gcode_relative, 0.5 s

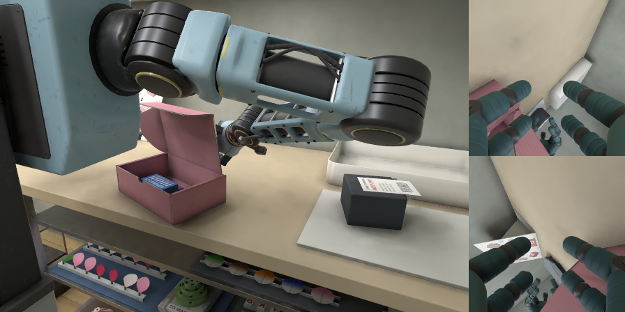R 444 -100 967, 57 68 -45, -64 4 -76, 28, tips 18 -22 131, 19 22 131, -19 22 131, -19 -22 131. L 458 179 979, 48 -73 -48, 69 -3 73, 28, tips 19 22 131, 19 -22 131, -19 -22 131, -19 22 131. Base. Camera -280 -494 1223, 85 41 -33, 43 -90 1

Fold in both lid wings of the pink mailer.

T1 G91 G1 X0.0 Y0.0 Z0.0 A0.0 B0.0 C0.0 S28.3
T2 G91 G1 X-4.5 Y-5.0 Z12.0 A3.4 B4.6 C1.7 S43.3
T2 M100 (thumb) 0.0 11.5 0.1
T2 M100 (index) 0.0 -12.2 -0.1
T2 M100 (middle) 0.0 -12.4 0.1
T2 M100 (ring) 0.0 11.5 -0.2
